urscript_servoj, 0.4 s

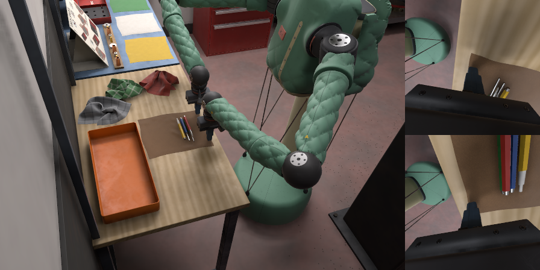R joints 84 31 -109 124 -107 75 5, 545 -13 872, 0 0 -100, 100 0 0, 0. L joints 76 52 -100 129 69 -79 -9, 546 167 872, 0 -1 -100, 100 0 0, 0. Torso joints 736. Base. Camera 967 1176 2011, -25 -65 -72, -95 31 5
servoj([1.4694, 0.5493, -1.8986, 2.1627, -1.8701, 1.3059, 0.0942]) # right
rq_move(255) # right
servoj([1.3187, 0.8992, -1.7447, 2.2573, 1.2051, -1.3839, -0.1601]) # left
rq_move(255) # left
set_torso([0.736])
set_base([0.000, 0.000, 0.0000])

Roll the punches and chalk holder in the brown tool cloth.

servoj([1.4723, 0.5603, -1.8950, 2.1400, -1.8573, 1.3019, 0.0581]) # right
rq_move(133) # right
servoj([1.3217, 0.9056, -1.7399, 2.2343, 1.2096, -1.3788, -0.1888]) # left
rq_move(133) # left
set_base([0.000, 0.000, 0.0002])
